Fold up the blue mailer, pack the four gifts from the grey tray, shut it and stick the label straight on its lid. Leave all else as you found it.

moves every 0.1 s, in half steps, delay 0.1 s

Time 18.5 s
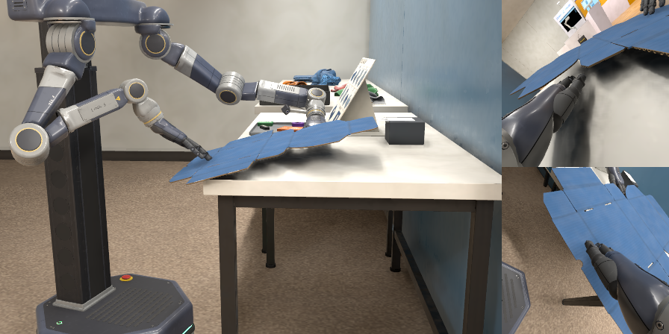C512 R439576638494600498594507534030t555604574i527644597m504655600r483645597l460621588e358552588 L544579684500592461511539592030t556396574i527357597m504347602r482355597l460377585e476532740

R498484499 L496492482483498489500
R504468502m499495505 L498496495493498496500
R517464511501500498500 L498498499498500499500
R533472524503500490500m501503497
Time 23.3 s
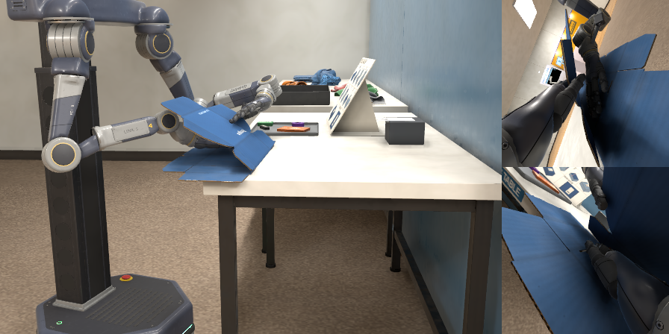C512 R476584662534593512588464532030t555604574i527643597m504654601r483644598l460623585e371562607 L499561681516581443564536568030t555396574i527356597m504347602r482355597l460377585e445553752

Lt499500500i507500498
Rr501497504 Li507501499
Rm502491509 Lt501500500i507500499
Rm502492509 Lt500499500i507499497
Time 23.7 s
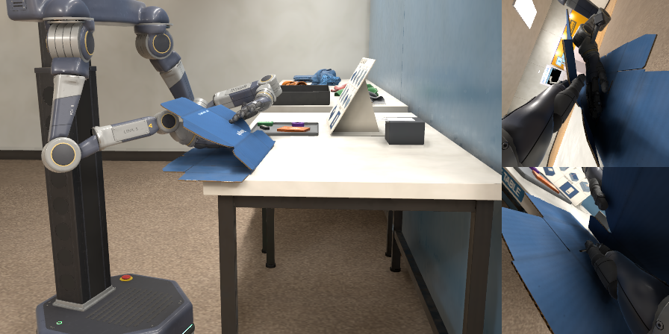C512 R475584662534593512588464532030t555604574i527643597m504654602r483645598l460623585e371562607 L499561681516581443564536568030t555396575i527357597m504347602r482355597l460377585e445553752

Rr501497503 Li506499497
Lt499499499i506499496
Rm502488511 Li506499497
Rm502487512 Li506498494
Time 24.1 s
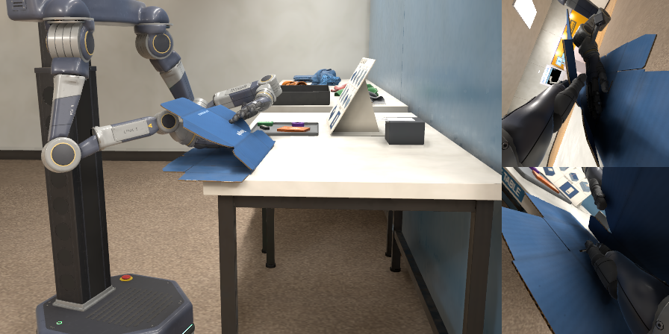C512 R475584662534593512588464531030t555604574i527643597m504654602r483645597l460623585e371562607 L499561681516581444564535569030t557397574i527356597m504347602r482355597l460377585e445553752

Rm502488511 Li506498495
Rm502491509 L504498500i506497493
L524482497t498499500i506499496
Rr500497503 L549464492i505500499
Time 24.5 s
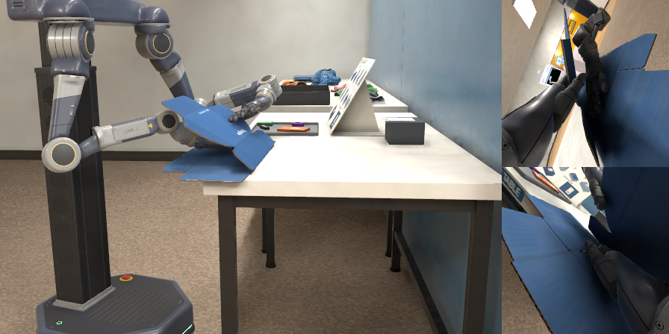C512 R476584662534593512588464532030t555604574i527643597m504654602r483645598l460623585e371562607 L500561681516581444564535569032t557396574i528353591m504347602r482355597l460377585e448552753

Ri500497504 L565458491i504502502
L571464490t498500500i503503504
L574474489i502504505
Ri500496504m502490510 L574482487t496499500i502503505e563448488
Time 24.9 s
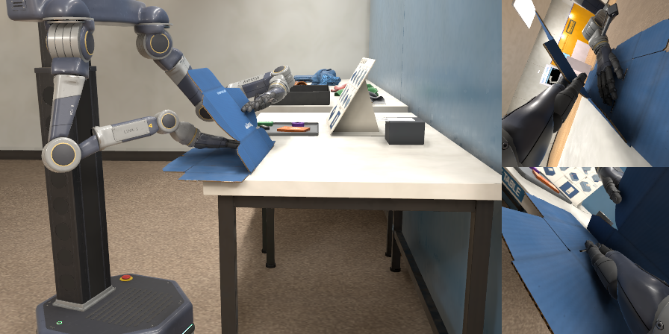C512 R475584662534593512588464532030t555604574i527644597m504654601r482645597l460623585e371562607 L514553679515581444564535568032t557397574i530353590m504347602r482355597l460377585e463542751

L576492488i501503505
L575502490500498500500t498499501
Ri500497503 L566518489494490503500i501502503
L557536491488482510500t496499501
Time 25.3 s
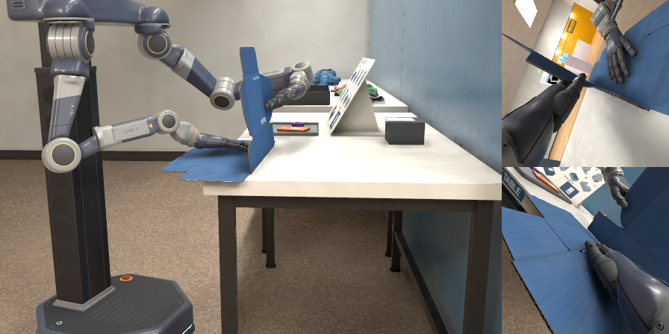C512 R476584663534593512588464532030t555604574i527643597m504654601r482645597l460623585e371563607 L530552677515581443563536569031t559397574i529356595m504347602r482355597l460377585e473532746

Rr501497504 L548550491485476512500t493498501i501499500
L540556492485474515500i501500500
Rm502489510 L531558496497474519500t491498502i501501501
L521550504511478522500t490498503i501501501
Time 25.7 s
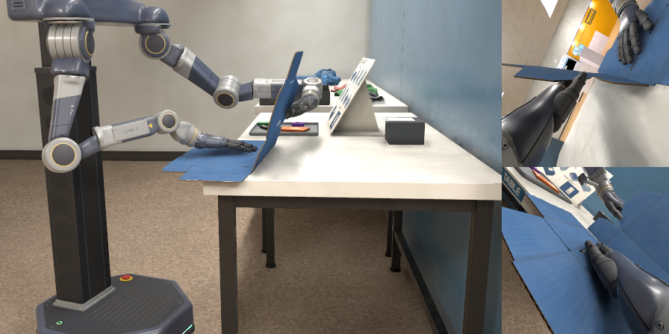C512 R475584663534593512588464531030t555604574i527643597m504654601r482645598l460623585e371563607 L540561675515577437546551573030t560396571i527357597m504347602r482355597l460377585e475533740

Rm502489511r501497503 L504534527518478521500
Rm502488511r501498503 L490520549522476518500t490499504e468522549
Rm502488512 L480506569523474516500t489499505i503498498
Rm502488512 L476494573523476516500t498500502
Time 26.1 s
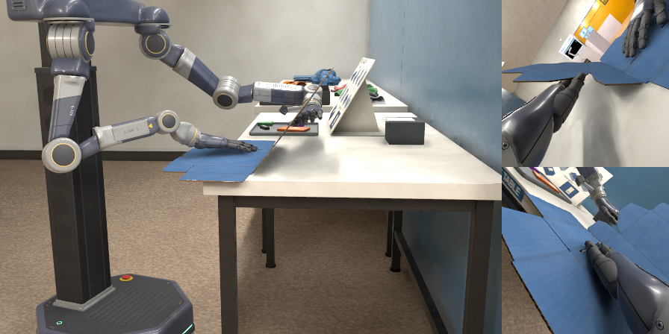C512 R476584662534593512588464532030t555604574i527644596m505654601r483646597l460623585e371563607 L541567683510586450525546585028t551395574i528357598m504347602r482355597l460377585e470535748

Rr500498503 L476490573521476516500t504501500i499499499
Ri500496504m502488512r500497503 L477490569522478518500
L477490567521478520500
Rr500497503 L480488560520480517500t502501499
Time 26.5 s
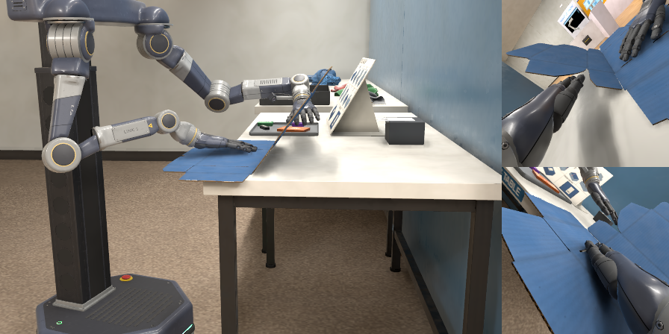C512 R476584662534593512588464532030t555604574i527643597m504653601r483645598l460623585e371563607 L535566699506594467503533594029t554396575i527356597m504347602r482355597l460377585e463538758

Ri500496504r500498501 L487492538512488511500
Ri500497504 L495496513504496505500
Lt501500500
Rm502489511r500499500
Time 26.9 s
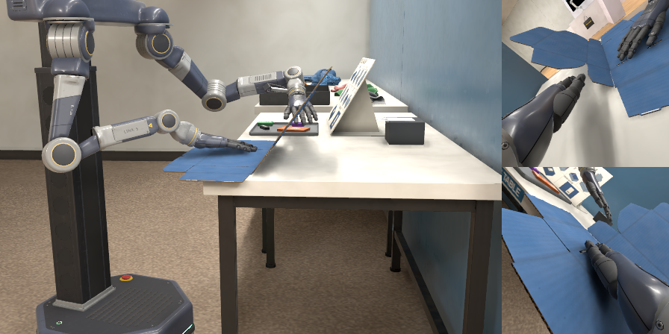C512 R476584663534593512588464532029t555604574i527643597m504653602r482644599l460623585e371563607 L533565706501597474494526596030t555396574i527356597m504347602r482355597l460377585e462537760

Ri500497503r500499500
Rr500499499
Rr500500498
Ri500498503r500501497 L501500498
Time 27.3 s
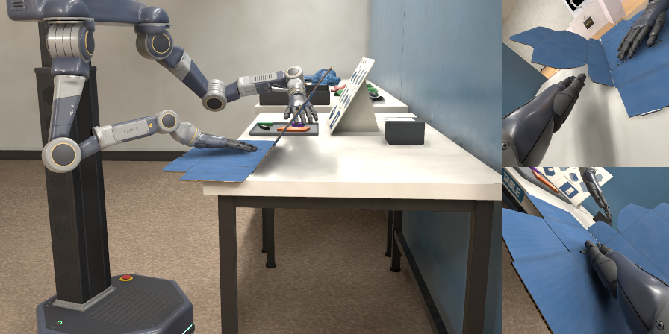C512 R476584663534593512588464532030t555604574i527643597m504653602r482645598l460623585e371562607 L533565706501597474494526596030t555396574i527356597m504347602r482355597l460377585e462537760

Rr500499498
Rr500502496
Ri500496505r500498503
Ri499495506r500499503
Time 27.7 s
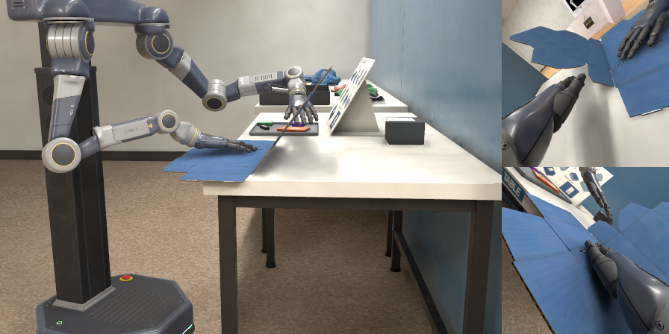C512 R475584662534593512588464532030t555604574i527644597m504654601r482645594l460623585e371562607 L533565706501597474494526596030t555396574i527356597m504347602r482355597l460377585e462537760

Ri499494506 L484520496503492499500e478516507
Ri500497503m503488513r500498503 L457558487507480499500e438548506
Ri500494505r500499502 L441560487509482500500
Ri500497502m503488512 L442526499509498500500
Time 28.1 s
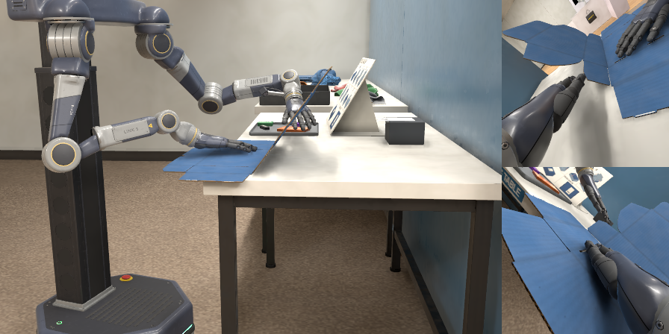C512 R475584663534593512588464532030t555604574i526644597m504654602r482645597l460623585e371562607 L527573705503597478485522596030t555396574i527356596m504347602r482355597l460377585e452545761

Rm503489512 L452492509509514500500
Ri500497503m503488512r500500501 L461474509508524502500
Ri500496504 L462464500508524502500
Rm502488512 L457462487509518500500
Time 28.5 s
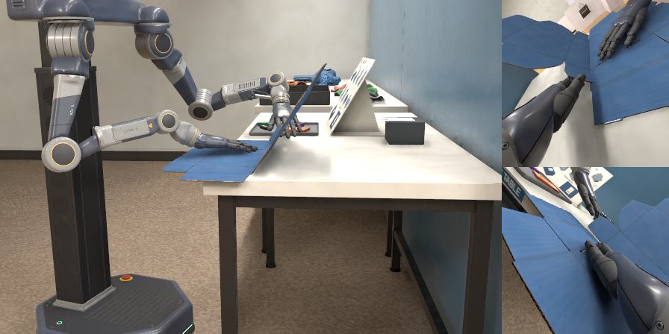C512 R475584663534593512588464531030t555604574i527643596m504654601r482646597l460623585e371562607 L518571706501599484495516599030t555396574i527356597m504347602r482355597l460377585e450544763

Rr500497503 L449466476509506500500
Rr501496504 L442474468508490502500i501500499e475514505
Rm502489511r500497503 L439486466510476503500
Rm502489510r501500500 L438496468511468501500
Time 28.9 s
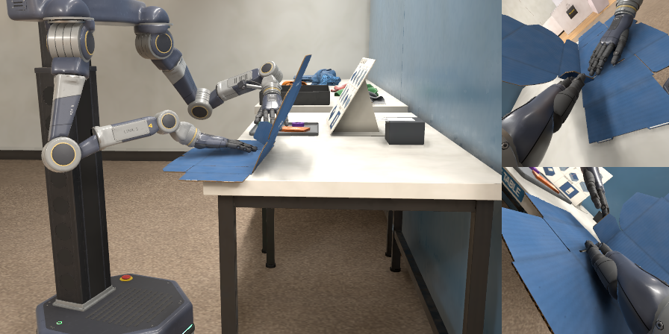C512 R476584663534593512588464532030t555604574i527643597m504654602r482645597l460623585e371562607 L507565701501600491494509599029t555396574i526358598m504347602r482355597l460377585e445547764

Rr500499500 L441502467510466503500i502499499
Ri500497504m502488511r500499501 L449502464508466502500i500499500
Rm502487512 L455500461508464502500
L460498459507464504500m502499499
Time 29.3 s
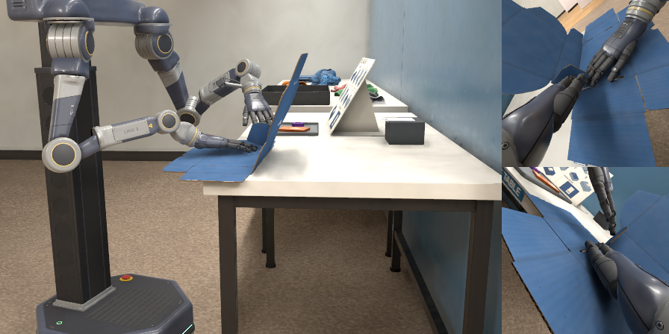C512 R476584663534593512588464532030t555604574i527644596m504654601r482646596l460623585e371563607 L495565694501600498468502595030t555396574i527356596m503347603r482355597l460377585e436554758

L463500458509464505500m502499499
Ri500497504m502486513 L469500457509464505500m502499499
Rr500498502 L472500454507464504500
L475502453506464505500
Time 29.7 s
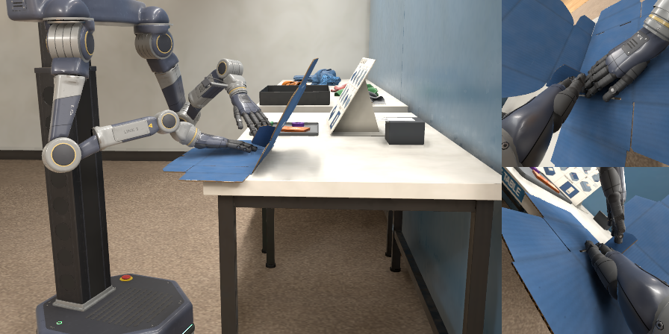C512 R475584663534593512588464532030t555604574i527644596m504654601r482646597l460623585e371563607 L487565685497600504443495582030t555396574i527356597m505346602r482355597l460377585e436557752

Rm502485514r500498503 L481504454508464506500
L486506452508464506500
L491506452506464505500
Rm502485514r500499501 L495508453503462506500
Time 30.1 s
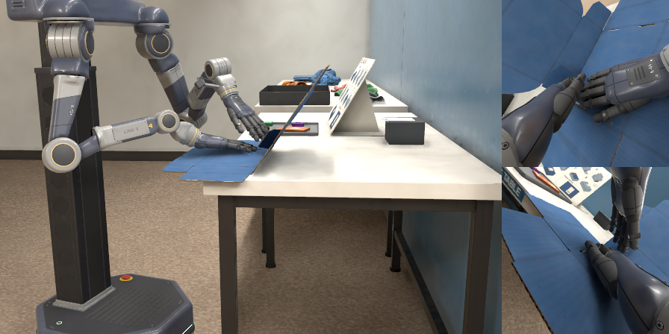C512 R475584663534593512588464532030t555604574i527644597m504654601r482646597l460623585e371563607 L484565674492599508423489563030t555396574i527356597m505346602r482355597l460377585e444557744

Rm502484515r500498502 L497506462503470504500
Ri500497503
Rr500498501 L499500497
Rm502485515r501498502
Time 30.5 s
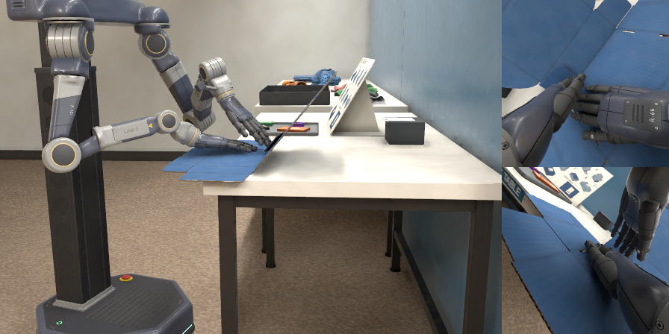C512 R476584662534593512588464532030t555604574i527643597m504653602r482645597l460623585e371563607 L483566668488599508414486549030t555396574i527356597m505346602r482355597l460377585e449556740

Lm499500500
Rr501497503
Rm502485514r500498503
Lm499501500
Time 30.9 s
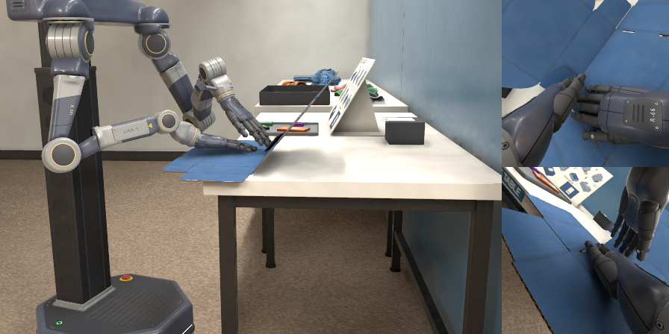C512 R475584662534593512588464532030t555604574i527643597m504654602r483645597l460623585e371563607 L483566668488599508414486549030t555396574i527356597m505346602r482355597l460377585e449556740

hold
Rr500498501
Rr500497502
Rr500498502 L501502503m499499499e502498505
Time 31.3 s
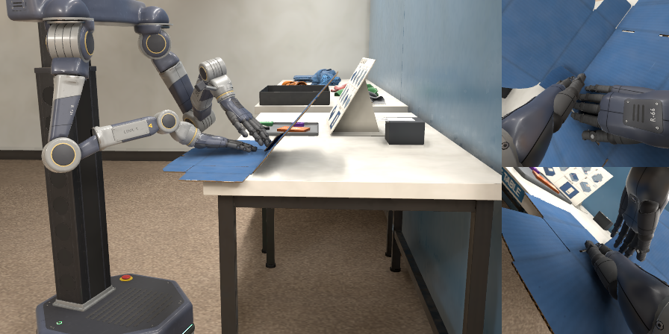C512 R476584662534593512588464532030t555604574i527643597m504654602r483645597l460623585e371562607 L483566668488599508414486549030t555396574i527356597m504347602r482355597l460377585e449556740

Rr500497503 Le502498505
hold
Rr500498502
Rr500497503 Lm500500501
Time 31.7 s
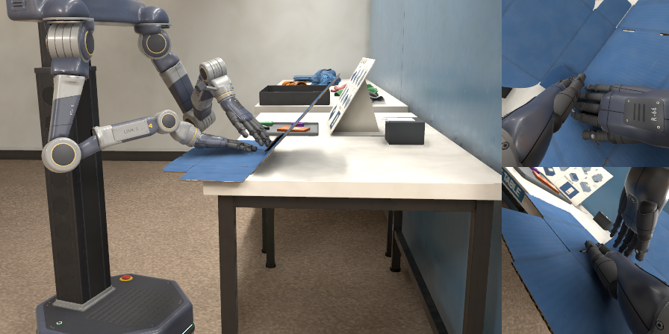C512 R476584662534593512588464532030t555604574i527643597m504653602r482644597l460623585e371562607 L483567669488599508414486549030t555396574i527356597m504347601r482355597l460377585e449555740

Rm502485513 L498496504499502502500
L499480520499512502500m500501502
Rr500497504 L501462537500524500500m500501501
L502456548500530500500
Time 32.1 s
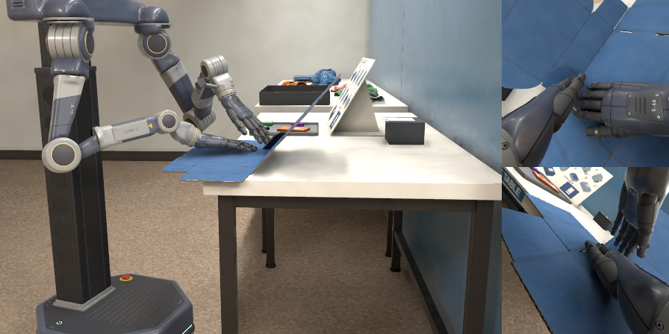C512 R476584662534593512588464532030t555604574i527643597m504653602r482644597l460623585e371562607 L483563673489599508419486557029t555396574i527356597m504347603r482355597l460377585e449555743

Rm502485514 L504456554500532500500
Rr500498502 L501454559500532500500m500499499
R494518499 L494452560502530501500e514474543
R495504497 L473448551505528503500e532456555
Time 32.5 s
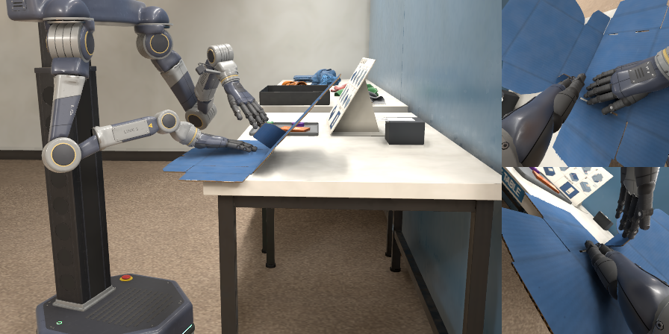C512 R476584663534593512588464532030t555604574i527643597m504653602r482644598l460623585e371562607 L483553685491599511435486574030t555396574i527356597m504347602r482355597l460377585e450551751

R495488493i500498503 L453444543506524505500e545436564
R490466477495496509500r500499502e501506521 L442442537508522506500e549420566
R483452455495494509500i500501499r500501499e497500501 L441446530508520506500e543416561
R477458427496490507500i500502498m500493505r500502498e494488463 L462466516e526444536
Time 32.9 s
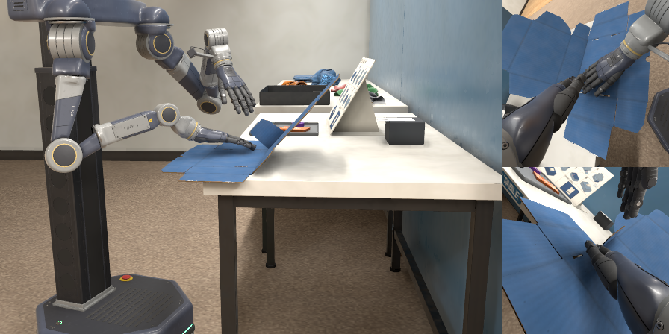C512 R474577657530595511588469534022t555604574i527641600m506640615r482643600l460623585e371563609 L472541694491598517449480584030t555396574i527356597m504347602r482355597l460377585e460535765

R476474411499488506500i500502497m498508494e487476430 L485488503e510478512
R477482402499488506500m498511491e482464414 L496498498501500503500
R477484402497488505500i500502498m498511490e480456413
R476484404497488505500i500502497m499507493e477450418
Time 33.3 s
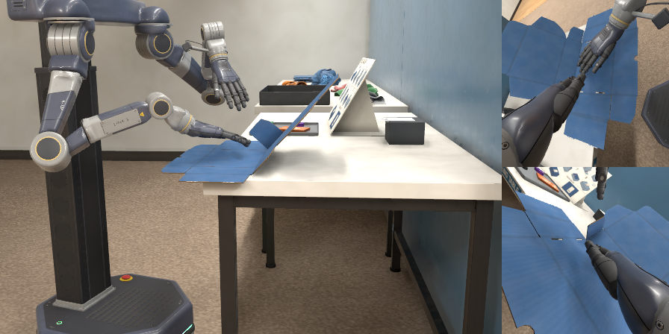C512 R469573637525596511586473543026t555604574i527642599m505649607r482645598l460623585e367556591 L471539694490598518451479585030t555396574i527356597m504347602r482355597l460377585e461532767

R477484405497488505500m500505495e477448427
R478484403497488505500e477448436
R480484404499486506500e479450446
R480484404499486506500m500501499e481454454
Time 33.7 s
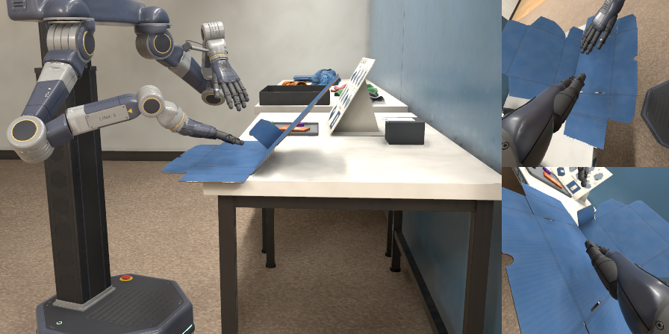C512 R465569616520597512582477552029t555604574i526641600m505654602r482645598l460623585e362545577 L471539694489598518451479584030t555396574i527356597m504347602r482355597l460377585e461532767

R480484413498488504500
R487490446499494502500m500499500
hold
hold
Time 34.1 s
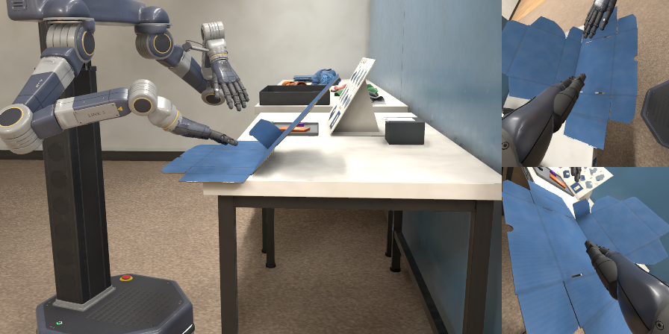C512 R462567604518598512580478557028t555604574i526641600m505653603r482645598l460623585e359540573 L471539694489598518451479584030t555396574i527356597m504347602r482355597l460377585e461532767

R499500502m500501499
B500499501
B498493508
B494482522
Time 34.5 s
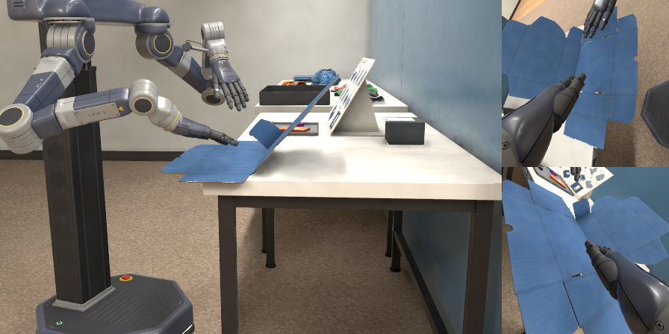C512 R463567604518598512579479557029t555604574i526641600m505654602r482645598l460623585e360540572 L470539694489598518450479584030t555396574i527356597m504347602r482355597l460377585e459532766

L495498497 B490469538
B488457551
B486448561
B485444568
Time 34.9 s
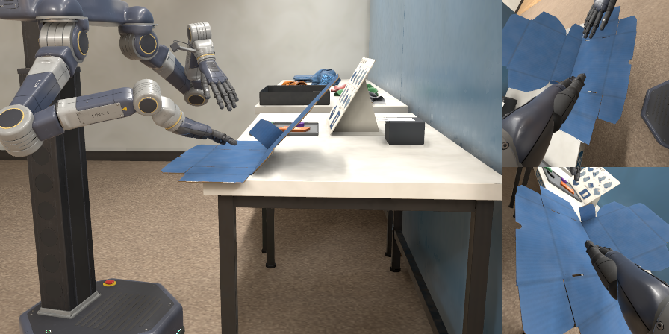C512 R462567602516598514570479568029t555604574i526641600m505654602r482645598l460623585e365540556 L456539693487598516438479576030t555396574i527356597m504347602r482355597l460377585e436532763

R500500500 B485442570
B485444568
B486449562
B488457553
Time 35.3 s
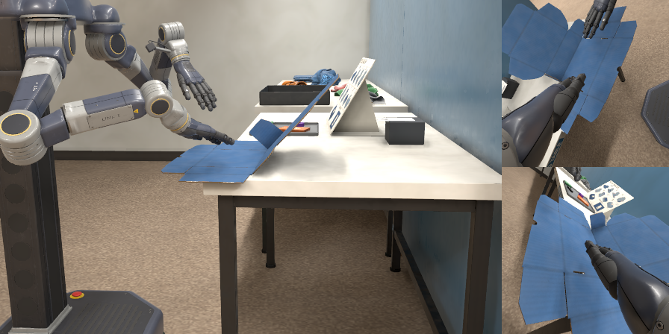C512 R463567601513598518555478581029t555604574i526641600m505654602r482645598l460623585e378540536 L439539688484598514424479562030t555396574i527356597m504347602r482355597l460377585e404533753

B490467540
B494479525
hold
hold
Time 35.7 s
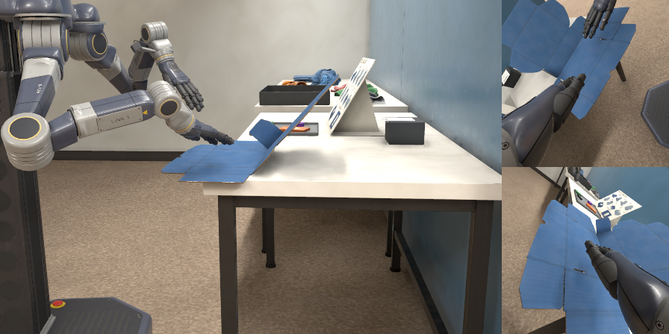C512 R463567599511598519548478585029t555604574i526641600m505654602r482645598l460623585e384540528 L432539684483598512419479555030t555396574i527356597m504347602r482355597l460377585e392533746

hold
hold
hold
hold
